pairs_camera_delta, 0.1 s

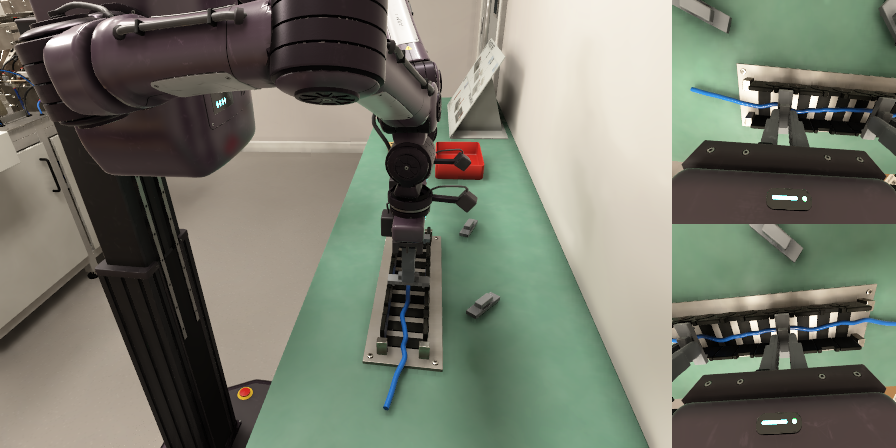R 125 82 765, 6 87 49, -19 50 -85, 13. L 152 11 887, 6 87 49, -19 49 -85, 13. Base. Camera 524, -6 -87 -49

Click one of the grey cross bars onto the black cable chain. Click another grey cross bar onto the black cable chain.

R: position x=+1 y=+10 z=+5 grip=-13 | L: position x=+1 y=+11 z=+7 rotation rx=+0.0 ry=-0.1 rz=-0.1 grip=-13 | base forward=+0 left=+0 turn_left=+0.0
